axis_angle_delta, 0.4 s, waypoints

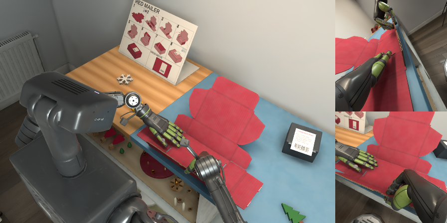R 408 -63 910, -18 45 -88, 98 7 -16, 3, tips 16 24 123, 20 38 120, 4 46 125, -12 48 121, -27 49 109. L 469 146 831, 5 -17 -98, -23 96 -18, 29, tips 56 -104 74, 27 -142 98, 4 -154 101, -17 -145 97, -40 -123 85. Base. Camera -141 -454 1893, 51 47 -72, 68 -74 0

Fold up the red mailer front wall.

right position: 0.4 -0.1 -0.2; rotation: -0.02 0.83 -0.56 1.9; gripper: 0.0; thumb: 0.1 2.1 -0.6; index: -0.1 -0.9 -0.5; middle: 0.1 -1.2 -0.7; ring: 0.0 0.0 0.0; little: 0.0 0.0 0.0
left position: 0.8 0.0 -0.4; rotation: 0.71 0.42 -0.57 2.6; gripper: 1.3; thumb: 0.0 0.0 0.0; index: 0.0 0.1 0.1; middle: 0.4 1.5 1.4; ring: 0.0 0.1 0.0; little: 0.0 0.0 0.0
base: 0.0 0.0 0.0
